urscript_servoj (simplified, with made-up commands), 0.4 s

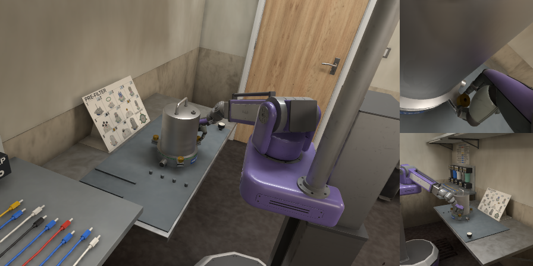R joints 60 66 48 34 -41 -59, 405 -455 789, -1 0 -100, 93 -37 -1, 7, tips 16 26 122, 16 63 122, 7 33 70, -8 29 64, -17 31 57. Torso joints 706. Base. Camera 194 845 1555, 13 -86 -49, -96 -23 14
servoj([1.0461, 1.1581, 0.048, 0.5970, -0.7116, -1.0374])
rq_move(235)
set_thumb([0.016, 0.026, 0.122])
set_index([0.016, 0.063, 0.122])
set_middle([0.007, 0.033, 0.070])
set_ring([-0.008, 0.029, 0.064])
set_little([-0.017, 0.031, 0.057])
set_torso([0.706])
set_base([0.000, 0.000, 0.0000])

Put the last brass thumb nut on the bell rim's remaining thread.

servoj([1.0463, 1.1588, 0.048, 0.5954, -0.7136, -1.0362])
rq_move(217)
set_thumb([0.016, 0.020, 0.122])
set_index([0.016, 0.069, 0.124])
set_ring([-0.009, 0.029, 0.064])
